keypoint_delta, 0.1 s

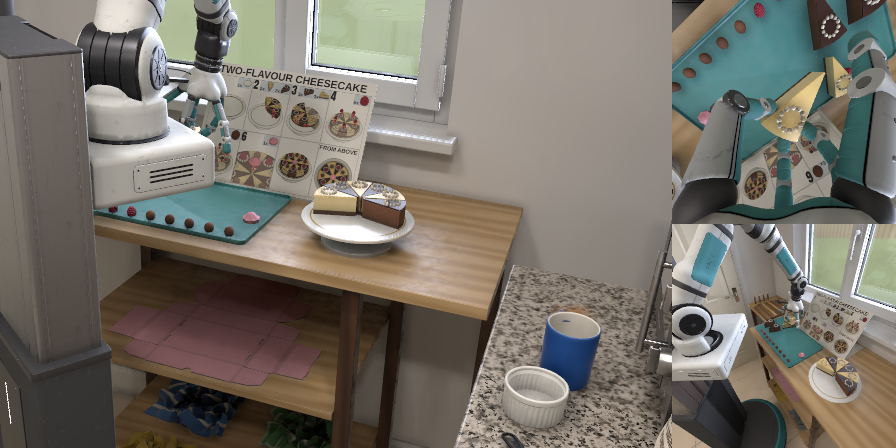R -286 561 1729, -21 98 1, 31 6 95, 40, tips 0 -28 146, 98 -32 140, 17 23 146, -15 21 145, -98 -32 140. Base. Camera 727, 2 41 91, 100 -6 0

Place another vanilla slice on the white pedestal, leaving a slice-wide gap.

R545491456498501534514499493t500503500i500500500m498497499r501499499l500500500 B500500500
